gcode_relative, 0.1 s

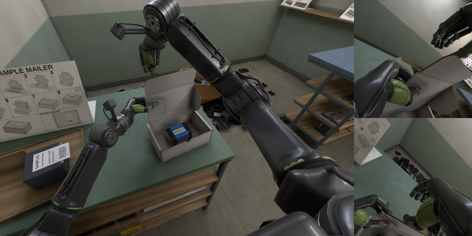R 602 -110 1153, 0 -1 -100, 99 13 0, 44, tips 15 19 124, 21 78 126, 4 78 125, -13 79 121, -27 80 109. L 572 -104 1038, 10 -98 -20, -100 -9 -3, 2, tips 22 -40 122, 20 -57 125, 5 -57 126, -12 -59 120, -27 -56 109. Base. Head -20 45. Camera 97 -27 1431, 66 -24 -71, -34 -94 0

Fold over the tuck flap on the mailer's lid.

T1 G91 G1 X-9.2 Y-0.5 Z-5.6 A0.5 B-1.6 C-0.2 S47.1
T1 M100 (thumb) 0.4 -1.3 -0.1
T2 G91 G1 X0.0 Y0.0 Z0.0 A0.0 B0.0 C0.0 S0.0
